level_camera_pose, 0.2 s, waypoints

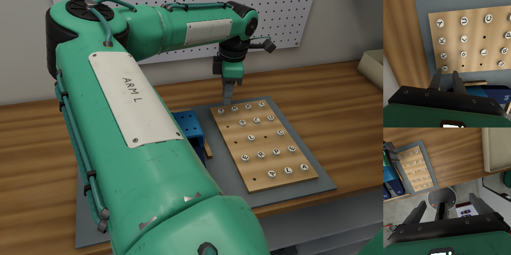R 420 165 484, 0 100 0, 99 0 15, 110. L 107 480 628, 0 100 -1, -1 -1 -100, 28. Camera 565, 2 69 72, 100 -3 0
R605541371500600500599500515110 L527620407500600499499499400028

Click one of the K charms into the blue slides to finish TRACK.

L533626410500600500496500400028
